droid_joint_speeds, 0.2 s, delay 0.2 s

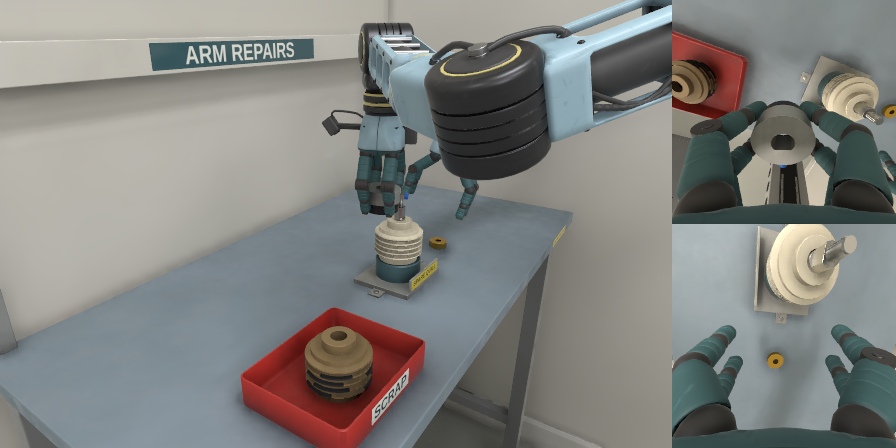R joints 60 23 -77 99 53 -80 63, 477 -1 137, 23 17 -96, 96 12 25, 95, tips 19 -56 131, 19 55 131, -19 55 131, -19 -55 131. L joints 60 46 -62 102 -109 100 -23, 477 209 194, 0 1 -100, 31 -95 -1, 31, tips 19 23 130, 19 -24 130, -19 -26 131, -19 25 131. Torso joints 830. Base. Camera 129 825 438, 53 -76 -37, -82 -57 -1

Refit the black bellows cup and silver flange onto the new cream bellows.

[0.21, 0.01, -0.33, -0.42, 0.43, 0.10, -2.18, 0.15, 0.000, 0.000, 0.000, 0.000, 0.000, 0.000, 0.000, 0.000, 0.000, 0.000, 0.000, 0.000, 0.14, -0.51, -0.15, -0.41, -0.09, -0.05, -0.26, 0.86, 0.000, 0.000, 0.000, 0.000, -0.005, 0.000, 0.000, -0.005, 0.000, 0.000, 0.005, 0.001, 0.000, 0.000, 0.000, 0.00]
